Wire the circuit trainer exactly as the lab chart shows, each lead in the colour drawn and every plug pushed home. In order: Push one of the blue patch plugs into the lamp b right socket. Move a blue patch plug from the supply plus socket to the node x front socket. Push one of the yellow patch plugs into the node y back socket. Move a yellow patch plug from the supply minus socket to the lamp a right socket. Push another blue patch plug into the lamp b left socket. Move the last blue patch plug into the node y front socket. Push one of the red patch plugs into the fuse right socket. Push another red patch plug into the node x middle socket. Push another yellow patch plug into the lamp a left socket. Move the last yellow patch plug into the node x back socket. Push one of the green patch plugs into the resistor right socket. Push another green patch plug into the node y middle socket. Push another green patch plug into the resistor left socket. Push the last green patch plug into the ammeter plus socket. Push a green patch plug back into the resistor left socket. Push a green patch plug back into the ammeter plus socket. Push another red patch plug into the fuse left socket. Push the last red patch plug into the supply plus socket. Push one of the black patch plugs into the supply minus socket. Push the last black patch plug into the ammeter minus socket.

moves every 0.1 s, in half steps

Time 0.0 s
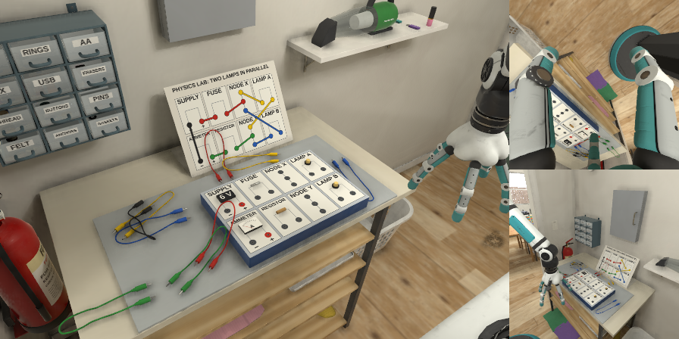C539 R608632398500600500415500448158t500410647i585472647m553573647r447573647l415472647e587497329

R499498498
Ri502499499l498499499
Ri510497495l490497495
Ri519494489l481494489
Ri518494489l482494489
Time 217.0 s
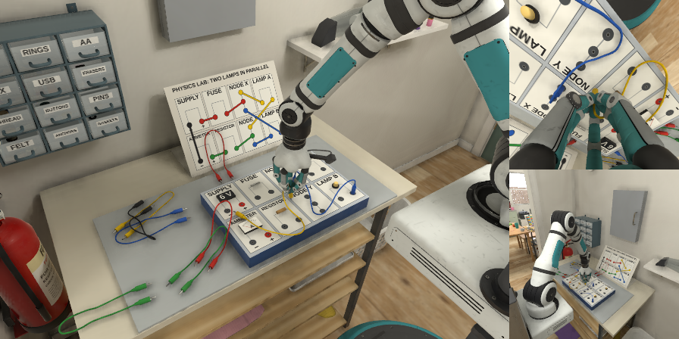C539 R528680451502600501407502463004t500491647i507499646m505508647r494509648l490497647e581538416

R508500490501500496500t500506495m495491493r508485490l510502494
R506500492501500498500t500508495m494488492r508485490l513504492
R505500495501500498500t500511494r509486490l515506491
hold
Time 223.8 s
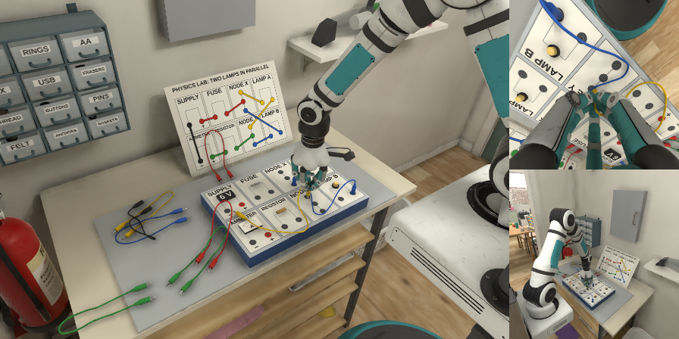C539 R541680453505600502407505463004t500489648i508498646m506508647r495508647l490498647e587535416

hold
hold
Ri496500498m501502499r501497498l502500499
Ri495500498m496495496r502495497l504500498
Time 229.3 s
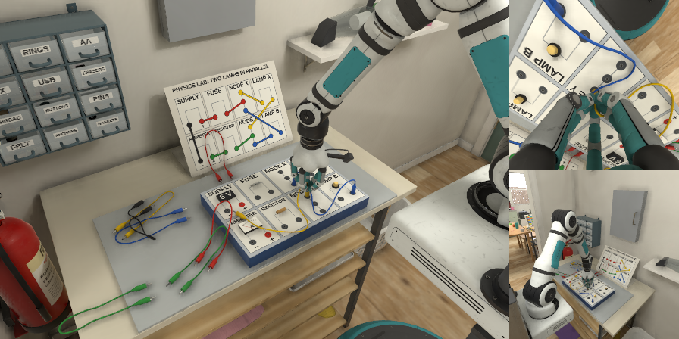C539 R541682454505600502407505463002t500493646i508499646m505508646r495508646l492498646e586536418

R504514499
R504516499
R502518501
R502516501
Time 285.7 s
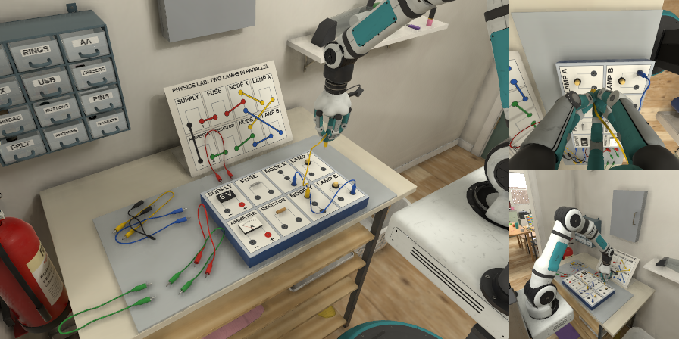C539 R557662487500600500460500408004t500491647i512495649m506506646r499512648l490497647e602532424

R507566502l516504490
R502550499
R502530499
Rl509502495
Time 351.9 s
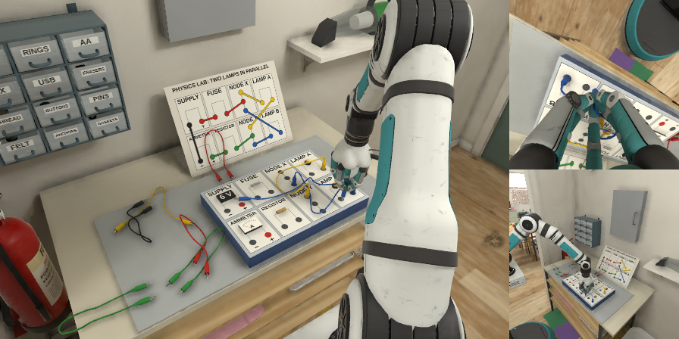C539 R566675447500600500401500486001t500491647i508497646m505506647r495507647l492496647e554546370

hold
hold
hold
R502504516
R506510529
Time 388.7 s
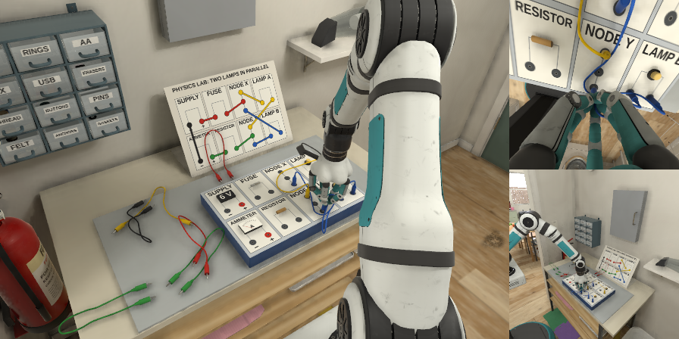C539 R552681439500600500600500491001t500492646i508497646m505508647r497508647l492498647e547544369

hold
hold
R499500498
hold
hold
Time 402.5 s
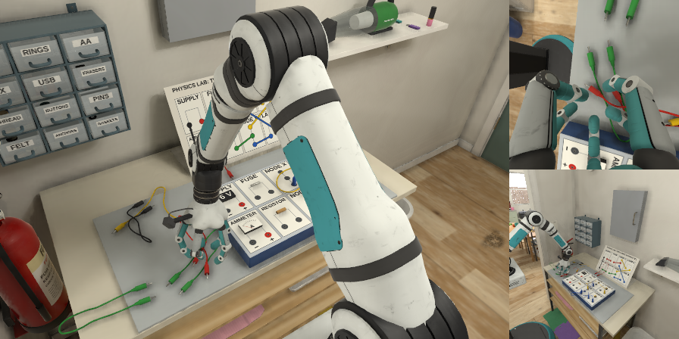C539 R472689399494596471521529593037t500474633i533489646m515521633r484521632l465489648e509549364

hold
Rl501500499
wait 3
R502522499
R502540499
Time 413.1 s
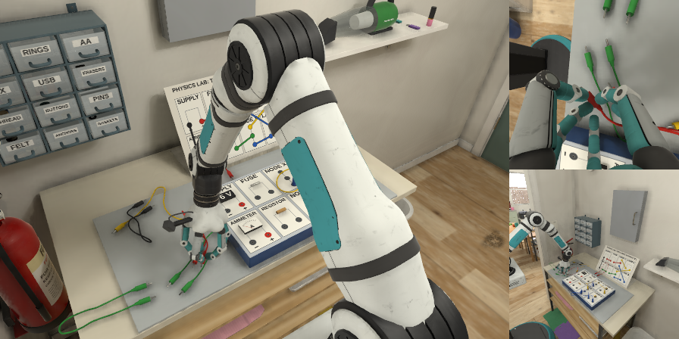C539 R472692399493596472522529593052t500474633i513498641m522531647r478530647l490498639e508550365

Rm495494502r505494502
Rm495493501r505493501
Rm495493501r504493501
Rm495493501r505493501
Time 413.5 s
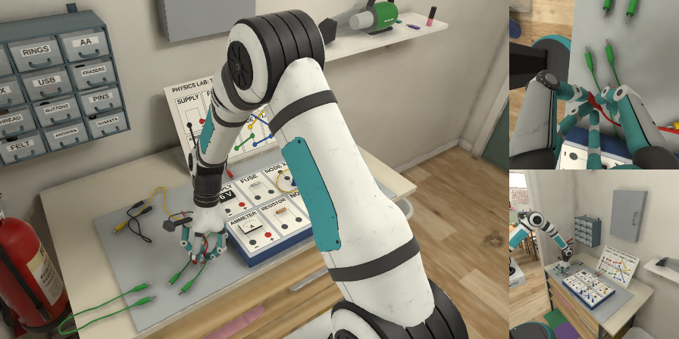C539 R472692399493596472522529593039t500474633i513498641m516523650r484523650l490498639e508550365

Rm495493500r505493500
hold
hold
Rm494491497r506491497
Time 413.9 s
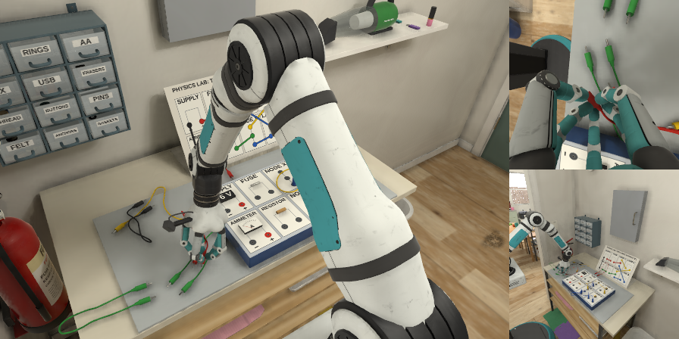C539 R472692399493596472522529593028t500474633i513498641m512517650r488516650l490498639e508550365

Rm494491497r506491497
Rm494491497r506492497
Rm493491496
Rm493491496r504495498l507503495
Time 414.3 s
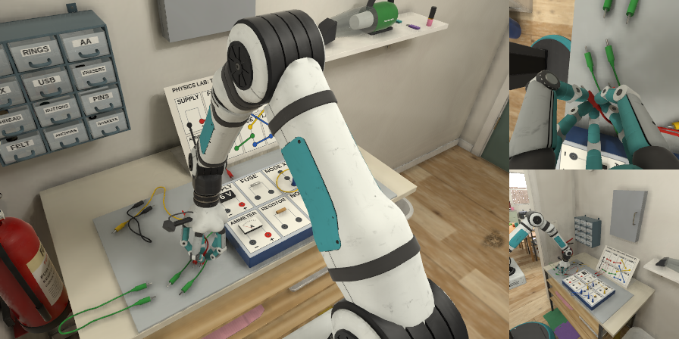C539 R472692399493596472522529593018t500474633i513497641m508510649r493510648l490497640e508550365

Rm492490495r506493497
hold
hold
hold
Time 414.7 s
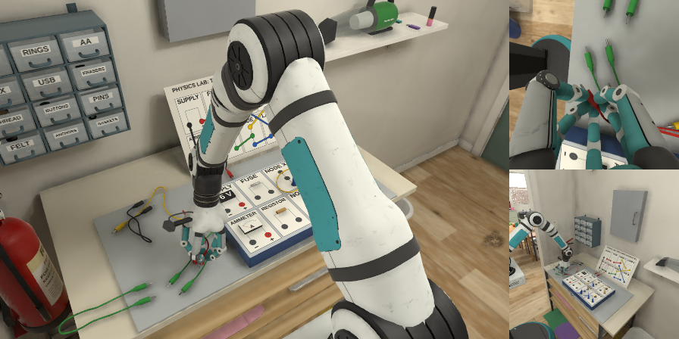C539 R472692399493596472522529593016t500474633i512496641m507508649r494508648l490496640e508550365

Rt500509505i508498500m497498497r503497497l492498500
Rm497499497r503498497
Rt500510505i508498499m497501498r503499498l492499500
Rt500509504i507498501m498500499r502500499l490498502
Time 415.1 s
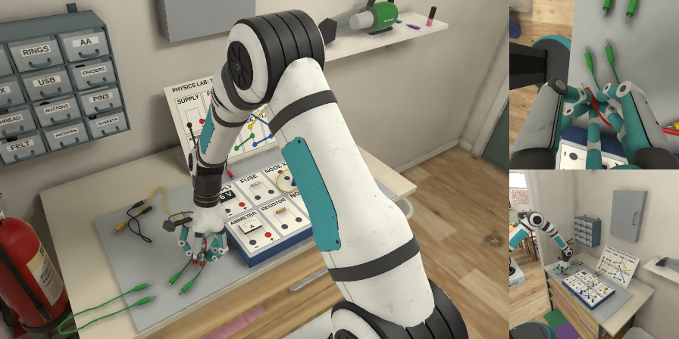C539 R472692399493596472522529593009t500482638i519494641m506508647r495507647l483494640e508550365

Rt500510503i503499501m498499499r501499499l495499502
Rt500510502i500500501m498498499l498499502
Rt500509502i499500501m497496498r501498499l501500501
Rt500501505m495492496r503496498
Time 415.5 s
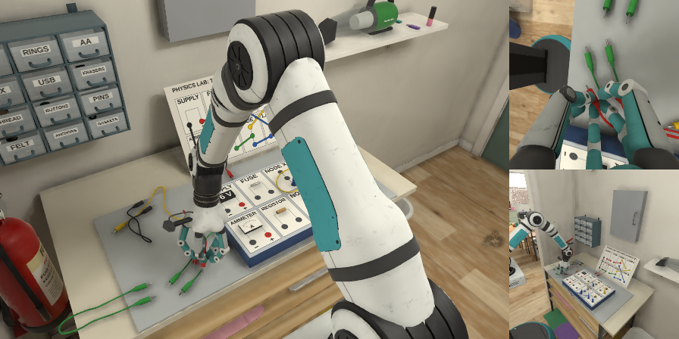C539 R472692399493596472522529593009t500488645i521493642m507511649r493510648l479493642e508550365

Rt500491506m493487493r505493496
Rt500483504m492485491r507490494
Rt500489499m492485490r507490494
Rt500489498m495495496r502499499
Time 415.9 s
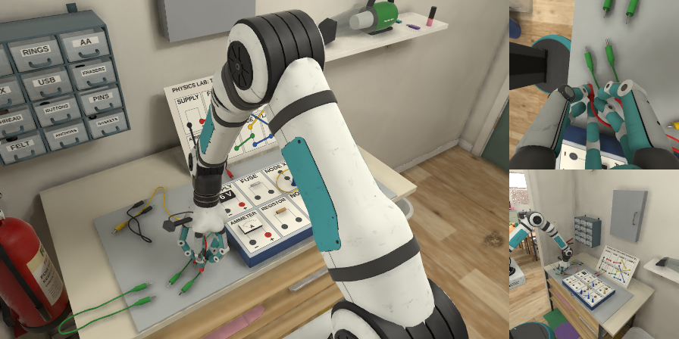C539 R472692399493596472522529593008t500475650i521493642m505501645r495501645l479493642e508550365

Rt500490497m498503500r501504501
Rt500498495m499507502r500506502
Rt500507497i499500501m500506502l501500501
Rt500511499i497501502l503501502
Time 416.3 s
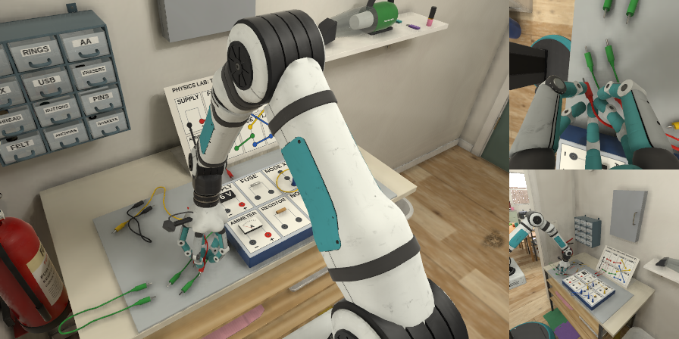C539 R472692399493596472522529593015t500470645i521493643m506505646r493505647l479493642e508550365

Rt500511501i492503500m497500499r503499498l508502500
Rt500511502i492503500r503499499l508503500
Rt500511501i492503500m498499499r502499499l508503500
Rt500511500i492502500l508503500
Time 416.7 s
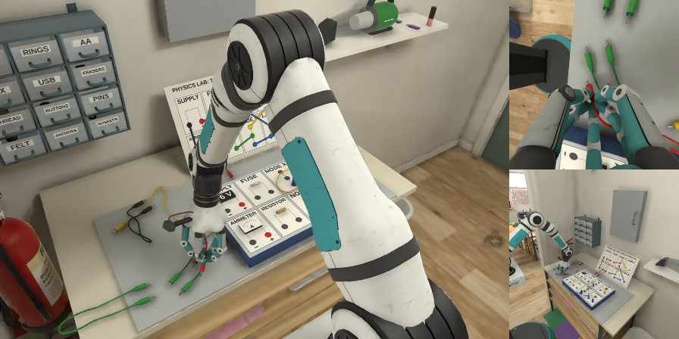C539 R472692399493596472522529593006t500484648i514495644m505506646r495506646l486495644e508550365

Rt500512499i492502499l508503499
Rt500513498i492503499l508503499
Rt500515495i494502499l506502500
Rt500519490i495501500l505501500
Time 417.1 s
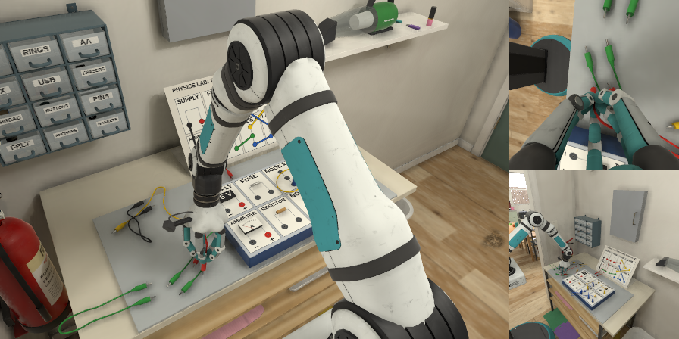C539 R472692399493596472522529593003t500492649i510498646m504509647r495509647l490499646e508550365

Rt500519486m499493497r502494497
Rt500511490m498488494r503490495
Rt500504494m497484491r504485492
Rt500502494m497481490r505482490l505498498
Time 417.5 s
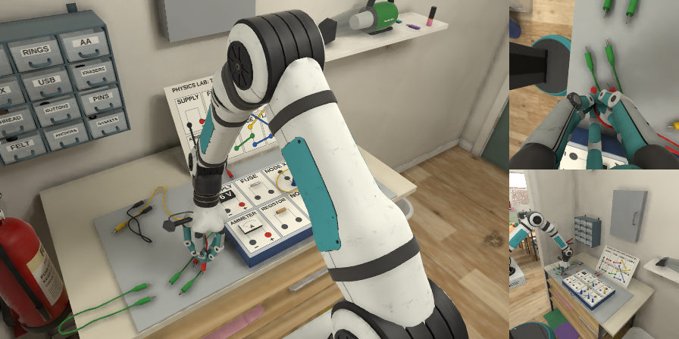C539 R472692399493596472522529593002t500492647i509498647m505508647r495508647l492498646e508550365

Rt500505491i495500498m496482489r504483489l507499497
Rt500509491i492502496m494484489r505484489l508502496
hold
Rt500511499i494506496m496503500r502503500l503506498
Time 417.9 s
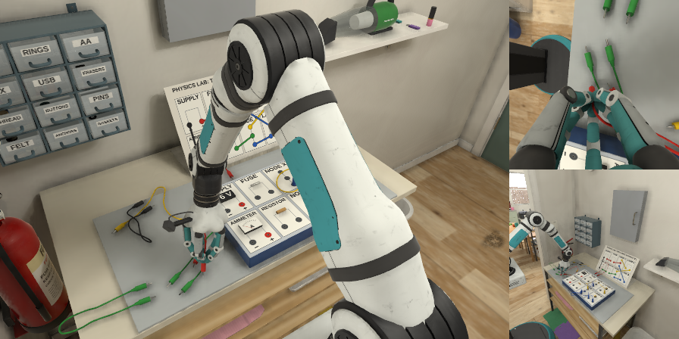C539 R472692399493596472522529593000t500488645i509494648m506503645r495503645l492494647e508550365

Ri491509494m493505501r503504501l504510496
R501480502t500510499i488511491m491506500r504505501l506512495
R499454504i486509490m490501497r505500498l509510493
R496428507504496501500t500506498i485506489m490495493r507494495l512506492
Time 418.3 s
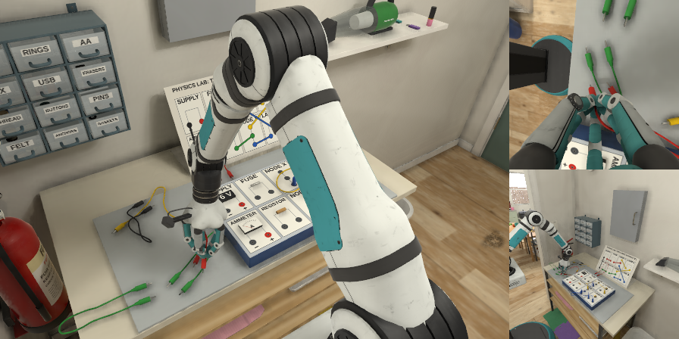C539 R472687400493596472522529593004t500496646i507503645m503512648r494512649l490503646e509548363

R492410508508492500500t500506498i485501490m492489492r508487491l515500492
R489402511513490501500i499494501m500492497r502492497l504495499
R488400516515488500500t500507498i499492501
R484400525516484498500i499495500r503493497l505495498
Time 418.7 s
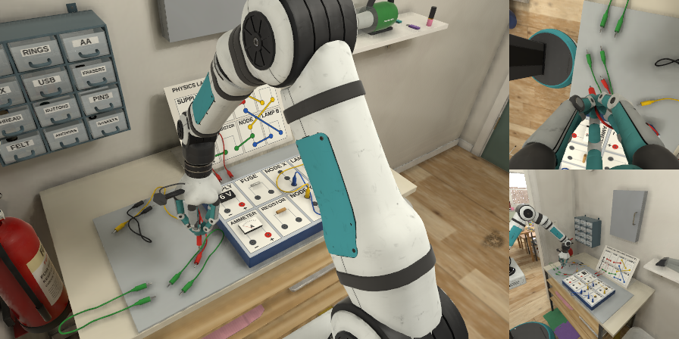C539 R469668403495598480515521597003t500495648i508501646m504511648r493510648l491500647e514537352

R481402530516482498500i498497499m499493497r506489494l508495496
R479404535516484498500m499494497r508486491l505498497
R478406541516484498500t500509495r509485490l504499498
R476412542516486498500r508487491l504500498
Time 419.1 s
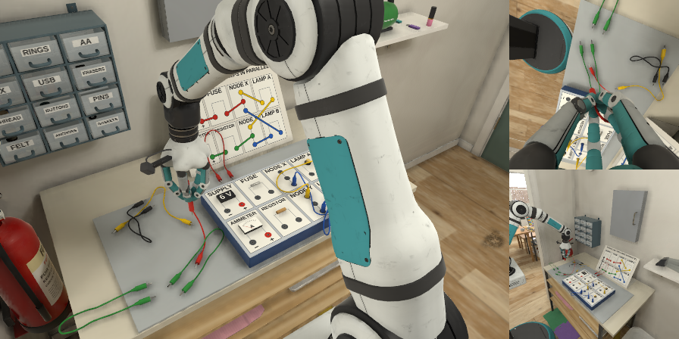C539 R464647410498600492503509600003t500494649i510499647m505510648r493509648l490497647e516532345

R478420541514488498500r505493495
R480430534510490499500r504495496l505501498
R485442529506492498500r504496497
R491460519504496499500
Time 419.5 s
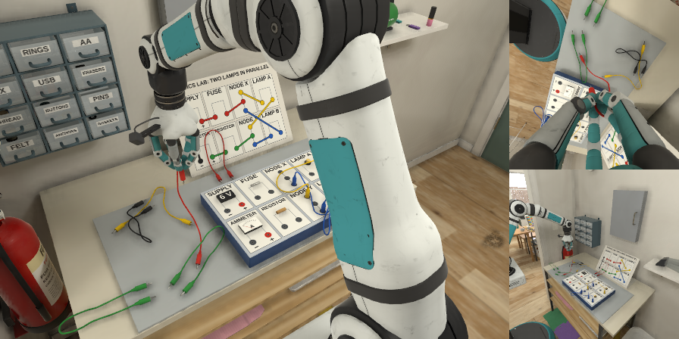C539 R460632418500600499495501600004t500494649i511499647m506510648r493510648l489498648e517531343

Rr504495497
hold
Rr503495497
hold
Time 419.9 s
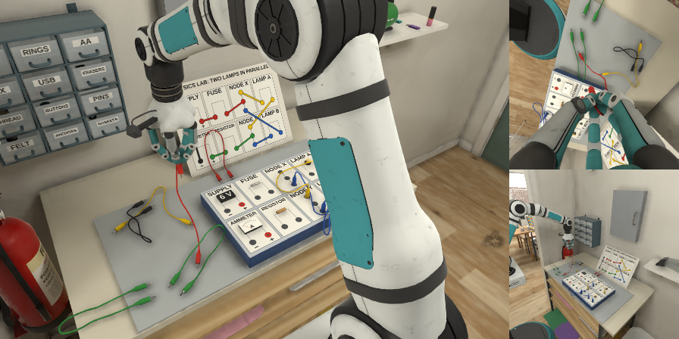C539 R459630420500600500495500600004t500494649i510499647m505510648r493510648l489498648e516531343

hold
hold
R504498501
hold
hold
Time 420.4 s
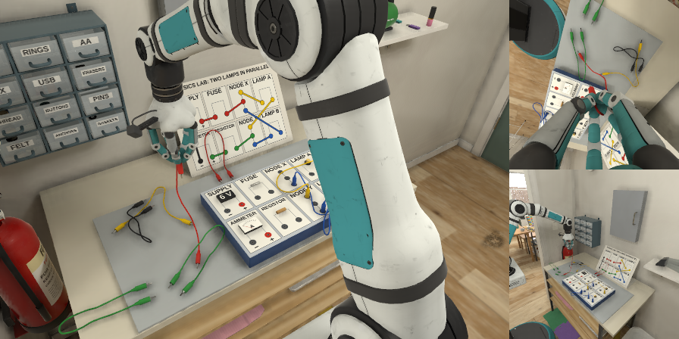C539 R459630420500600500495500600004t500494649i510499647m505510648r493510648l489498648e516531343

hold
R502496499
R495482504500504500500
R486464508500510500500
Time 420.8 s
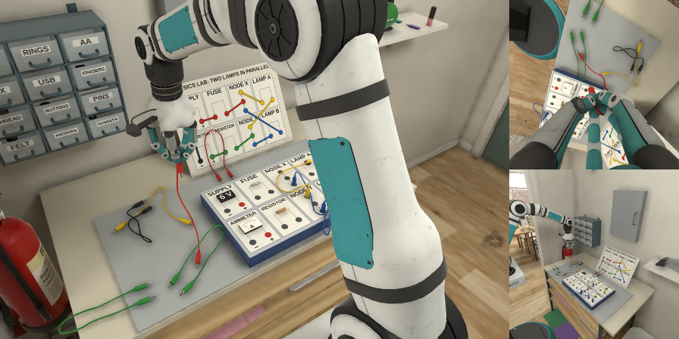C539 R459629420500600500496500600004t500494649i510499647m505510648r493510648l489498648e516531343

R482450509500518500500
R483444505500522500500
R485440498500524500500
R489438491501526502500
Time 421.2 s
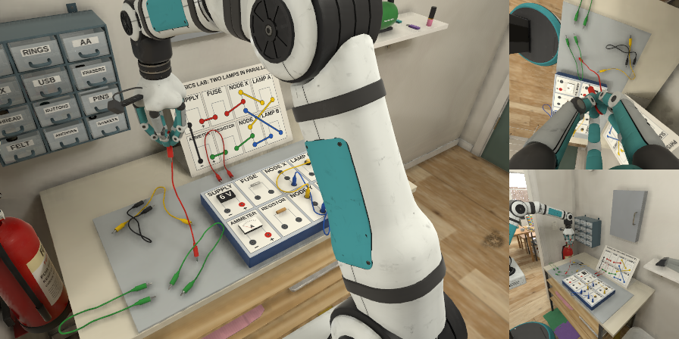C539 R454618421500600500511500599004t500494649i510499647m505510648r493510648l489498648e515531343

R493440483503526503500
R497444480505522505500
R499452480506516507500
R502464485506510507500
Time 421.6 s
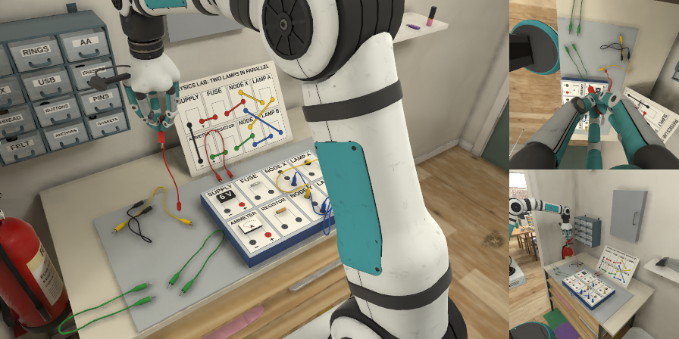C539 R453607418498600503526498596004t500494649i510499647m505510648r493510648l489498648e518528337

R502480491
hold
hold
hold
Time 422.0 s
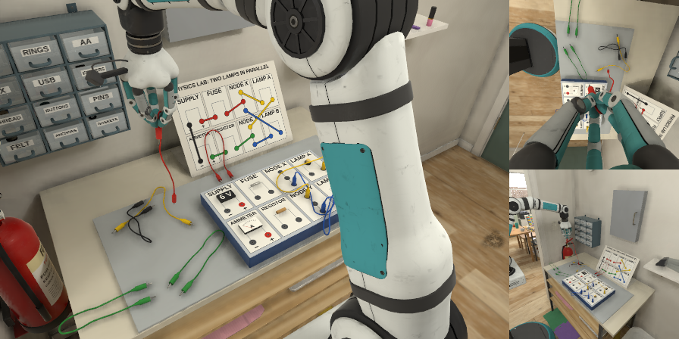C539 R452604417496600505529496596004t500494649i510499647m505510648r493510648l489498648e519527336

hold
hold
hold
hold
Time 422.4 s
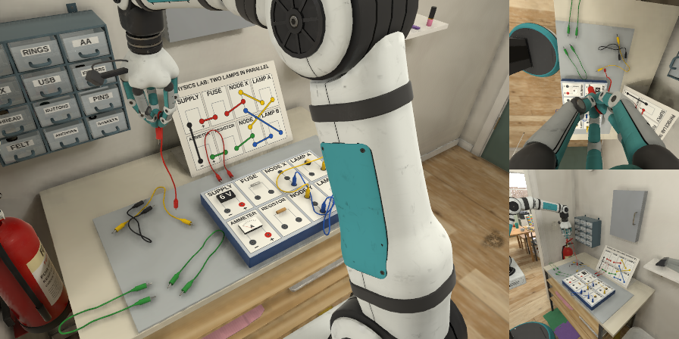C539 R452604417496600505529496596004t500494649i510499647m505510648r493510648l489498648e520527336

hold
hold
hold
hold
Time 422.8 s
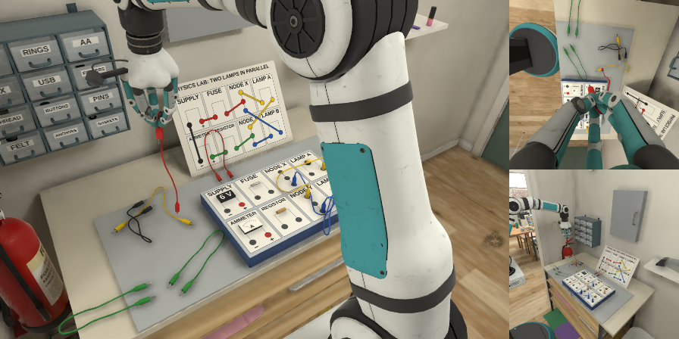C539 R452604417496600505529496596004t500494649i510499647m505510648r493510648l489498648e520527336

hold
hold
hold
hold
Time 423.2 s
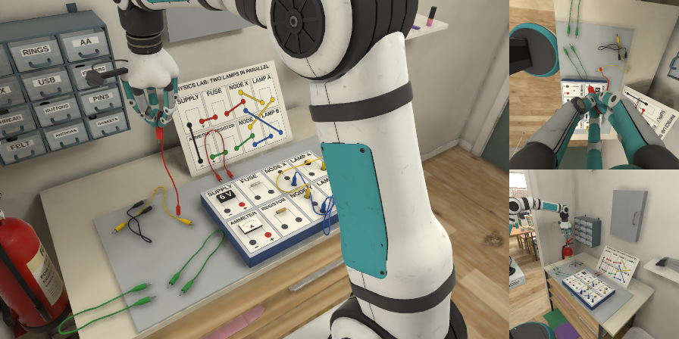C539 R452604417496600505529497596004t500494649i510499647m505510648r493510648l489498648e520527336

hold
hold
hold
hold
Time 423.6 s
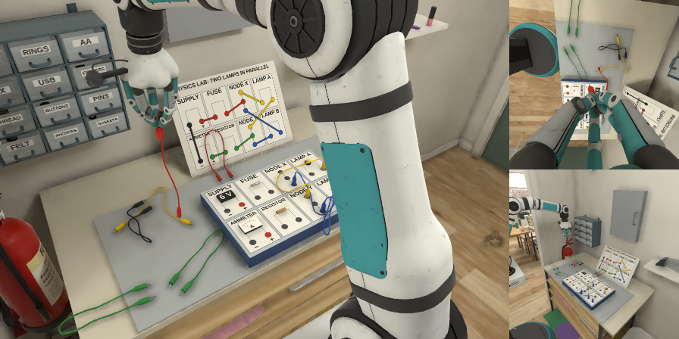C539 R452604417496600505529496596004t500494649i510499647m505510648r493510648l489498648e520527336

hold
hold
hold
hold
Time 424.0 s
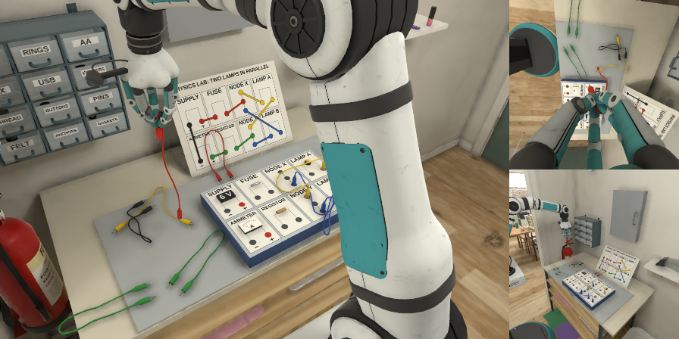C539 R452604417496600505529497596004t500494649i510499647m505510648r493510648l489498648e520527336

hold
hold
hold
hold
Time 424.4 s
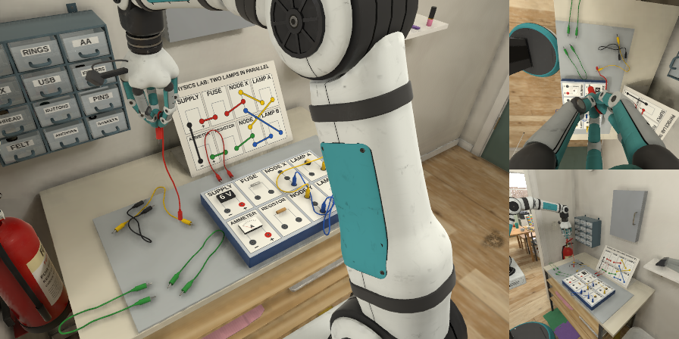C539 R452604417496600505529497596004t500494649i510499647m505510648r493510648l489498648e520527336

hold
hold
hold
hold
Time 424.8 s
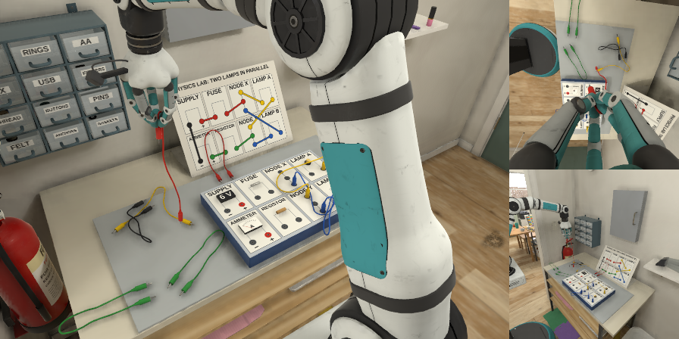C539 R452604417496600505529496596004t500494649i510499647m505510648r493510648l489498648e520527336

hold
hold
hold
hold
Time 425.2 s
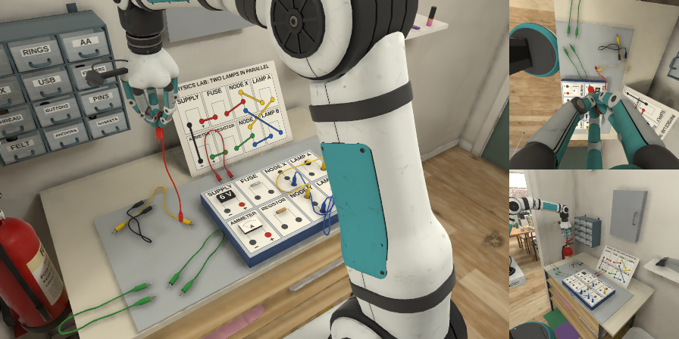C539 R452604417496600505529496596004t500494649i510499647m505510648r493510648l489498648e520527336

hold
hold
hold
hold
